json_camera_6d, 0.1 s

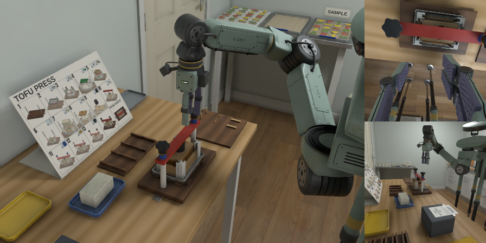R 20 -21 1047, -1 84 54, 34 -50 79, 54. Base. Camera 802, 1 -84 -54
{"arm": {"position": [0.020, -0.021, 1.047], "rotation": [-0.940, -0.191, 0.282, 0.341, -0.505, 0.793], "gripper": 0.054}, "base": [0.000, 0.000, 0.000]}

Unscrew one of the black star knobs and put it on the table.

{"arm": {"position": [-0.001, -0.017, 1.038], "rotation": [-0.702, -0.395, 0.593, 0.712, -0.368, 0.598], "gripper": 0.054}, "base": [0.000, 0.000, 0.000]}
